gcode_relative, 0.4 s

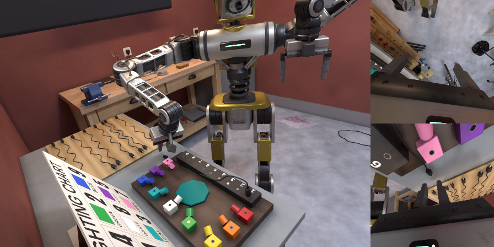R 383 -271 61, -34 -40 -85, 64 -76 10, 22. L 262 219 260, 0 0 -100, 0 100 0, 110. Base. Camera 1038 44 524, -84 -27 -47, -23 96 -15

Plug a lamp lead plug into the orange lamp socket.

T1 G91 G1 X-9.5 Y2.2 Z-19.2 A-8.0 B-15.8 C-0.9 S22.5
